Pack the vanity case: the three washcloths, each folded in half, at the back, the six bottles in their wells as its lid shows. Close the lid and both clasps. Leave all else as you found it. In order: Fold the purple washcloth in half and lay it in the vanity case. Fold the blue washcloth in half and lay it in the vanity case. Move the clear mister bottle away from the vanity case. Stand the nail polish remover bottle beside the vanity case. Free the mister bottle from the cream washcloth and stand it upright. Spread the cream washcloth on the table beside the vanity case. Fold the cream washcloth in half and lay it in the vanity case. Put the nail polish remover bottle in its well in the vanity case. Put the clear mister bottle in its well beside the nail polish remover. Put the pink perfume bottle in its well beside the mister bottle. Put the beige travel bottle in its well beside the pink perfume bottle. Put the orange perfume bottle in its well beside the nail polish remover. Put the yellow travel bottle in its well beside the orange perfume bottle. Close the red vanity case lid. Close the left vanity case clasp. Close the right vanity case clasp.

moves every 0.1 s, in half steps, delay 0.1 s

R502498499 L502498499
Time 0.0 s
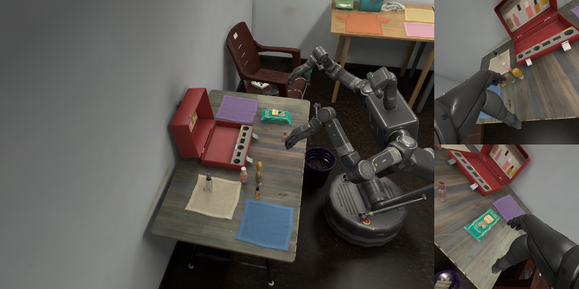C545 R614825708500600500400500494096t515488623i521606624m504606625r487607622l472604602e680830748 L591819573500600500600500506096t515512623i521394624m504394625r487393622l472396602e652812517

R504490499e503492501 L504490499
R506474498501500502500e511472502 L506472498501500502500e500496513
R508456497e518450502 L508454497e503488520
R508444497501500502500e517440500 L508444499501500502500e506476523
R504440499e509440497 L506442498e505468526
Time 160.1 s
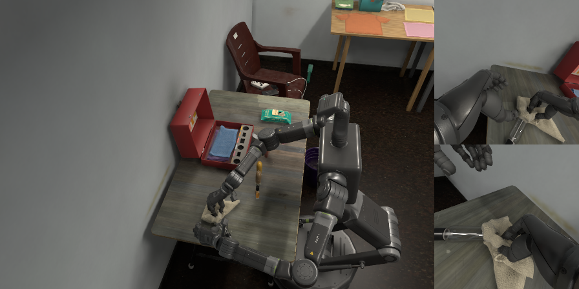C545 R485876509503598481401500486009t517526625i521551626m504549626r488547622l472549610e555821586 L478849474502560580600499498063t515493624i521414625m504414625r487413622l472412609e572815401

R503506508489488499500 L515496501484486501500
R503504508491488499500 L518498502485486499500
R502504506491488499500e499498511 L519500506485484499500
R500504506491490499500 L519502506485484499500
R500502506493492498500e498492507 L522504507484484497500
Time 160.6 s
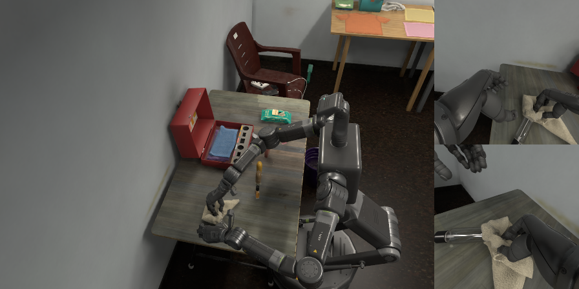C545 R485875509507596473403500475008t519526625i522551626m504548626r488547621l472549610e556821589 L481849474492571570599499512063t515493624i521414625m504414625r487413622l472412609e574808398

R501502504493492498500 L521506505483484495500
R501500504493492498500 L520510508483486495500
R501500504492494496500 L523512511485486494500
R501500504492494496500 L524512513486484496500
R501500504493492498500 L524512513484484497500
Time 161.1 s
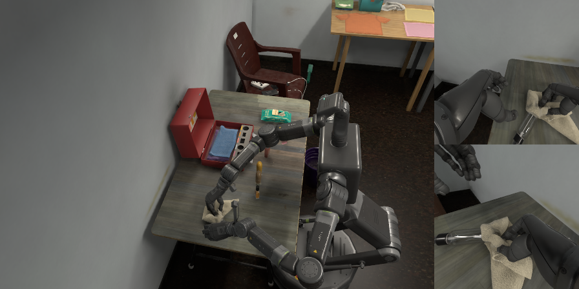C545 R485875509511594467405501469008t519526625i522551626m504548626r488547621l472549610e556821591 L487852475486581557596498526063t515493624i521414625m504414625r487413622l472412609e573811399

R501500504493492498500 L523514511483484495500
R501500504495492498500 L523514511485486494500
R501500504495492498500 L523514511485486494500
R501500504493492498500 L524514513483484495500
R501498504493494498500 L520516514483484495500
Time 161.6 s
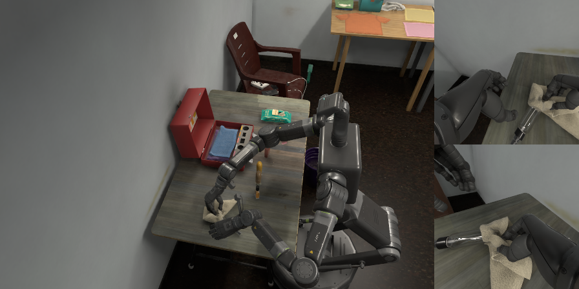C545 R484875509515592463407500462008t520526625i522551626m504548626r488547621l472549610e557823591 L492857477483589543592499540063t515493624i521414625m504414625r487413622l472412609e569818403

R501498504495494498500 L516518516486488496500
L508522516493492498500
R503500501497498499500 L501526515497498499500
L498526513
R503498501 L498520513e493510509
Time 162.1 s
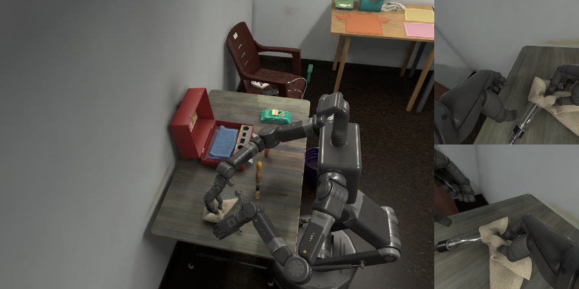C545 R484875509518590461409500459008t520527625i522551626m504547626r488547621l472549610e557823590 L494862480482592535588500547063t515493624i521414625m504414625r487413622l472412609e566824408

Re497492499 L497512510e494504506
L498506507
hold
L503500501
hold
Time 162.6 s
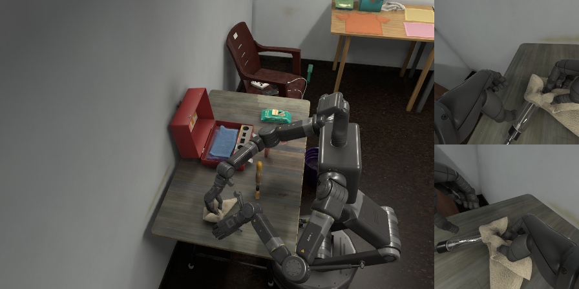C545 R484875509518590460409500459008t520527625i522551626m504547626r488547621l472549610e557822591 L494866483482592535588500547063t515493624i521414625m504414625r487413622l472412609e565826410

hold
hold
hold
hold
hold
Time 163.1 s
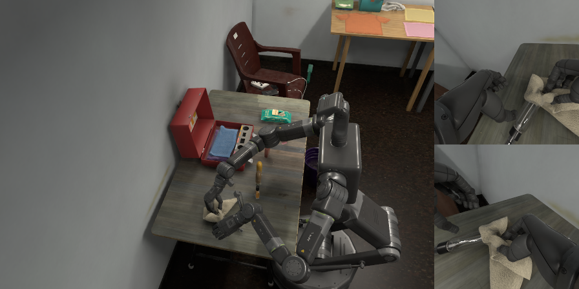C545 R484875509518590460409500459008t520527625i522551626m504547626r488547621l472549610e557822591 L493866482482592535588500547063t515493624i521414625m504414625r487413622l472412609e565826410

hold
L503498501500498500500
L505496502501496502500
L510496505501494502500
L513496508503492503500
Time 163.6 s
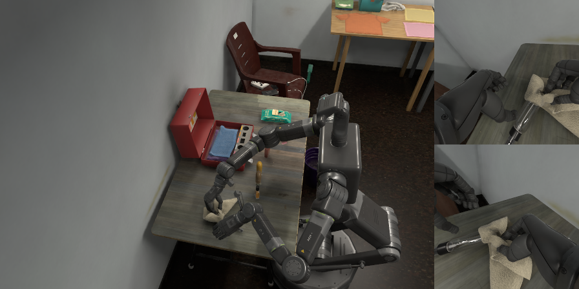C545 R484875509518590460409500459008t520527625i522551626m504547626r488547621l472549610e557822591 L494866483481592534587500549063t515493624i521414625m504414625r487413622l472412609e565826410

L516498509503488503500
L517498511503484503500
L519496512503484503500
L521496512503484503500
L522496514506484504500
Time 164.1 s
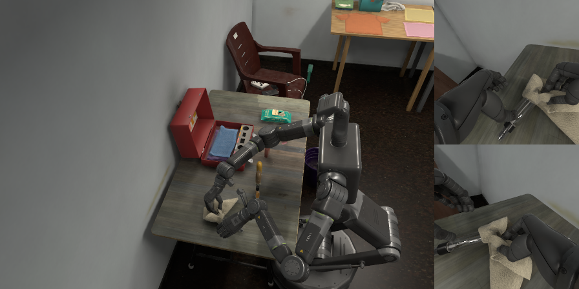C545 R484875509518590460409500459008t520527625i522551626m504547626r488547621l472549610e557822591 L498866485473590534580501560063t515493624i521414625m504414625r487413622l472412609e565831413

L519498512506482504500
L519498512504482505500
L519496512503484503500
L519498512505484502500
L515502514505484502500
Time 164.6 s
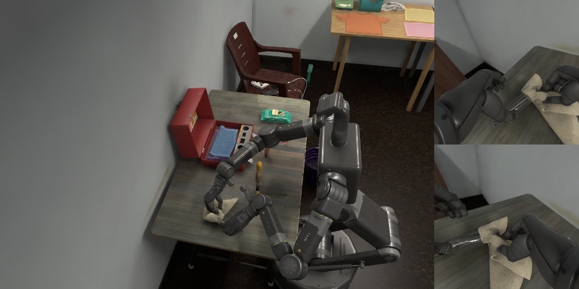C545 R484875509518590460409500459008t520527625i522551626m504547626r488547621l472549610e557822591 L502865488465588534570500571063t515493624i521414625m504414625r487413622l472412609e565836417

L508508512501490504500
L501512510
L495516510500500500500
L493520511e496504508
L493522509e496504506
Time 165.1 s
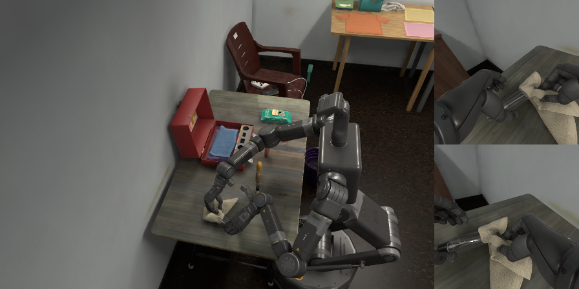C545 R484875509518590460409500459008t520527625i522551626m504547626r488547621l472549610e556822591 L502870491462587533566500575063t515493624i521414625m504414625r487413622l472412609e565841422

L493518509
L493514509
L496510506
L498508505
L499504504
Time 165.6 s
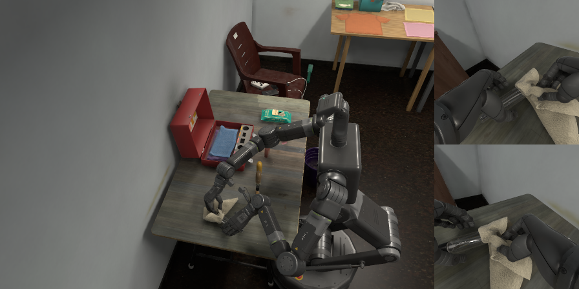C545 R484875509518590460409500459008t520527625i522551626m504547626r488547621l472549610e556822591 L500874492462587533566500575063t515493624i521414625m504414625r487413622l472412609e564843423

hold
hold
Lt500496500i500504500m500503500r500503500l500503500
Lt500494500i500506500m500505500r500505500l500505500
Li500506500m500505500r500505500l500505500
Lt500495500i500505500m500505500r500505500l500505500
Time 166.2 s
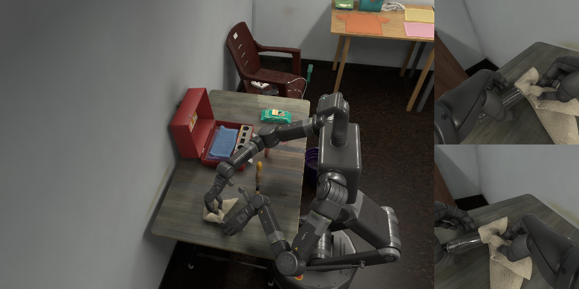C545 R484875509518590460409500459008t520527625i522551626m504547626r488547621l472549610e556823591 L500874493462587533566500575057t515489624i521418625m504417625r487416622l472416609e564843424

Lt500496500i500505500m500505500r500505500l500505500
Lt500496500i500505500m500505500r500505500l500505500
Lt500496500i500504500m500505500r500505500l500505500
Lt500496500i500504500m500505500r500505500l500505500
Lt500496500i500504500m500505500r500505500l500505500
